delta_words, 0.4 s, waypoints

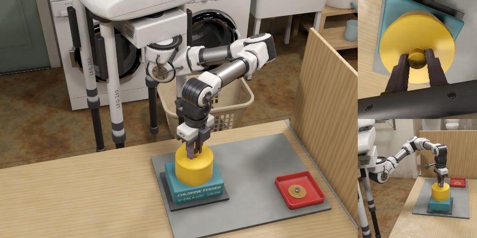R 44 936 952, -1 100 0, 69 1 72, 26. Base. Camera 1110, 0 65 76, 100 0 0

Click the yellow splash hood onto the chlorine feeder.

R right 1 near 1 open 34 B500500500
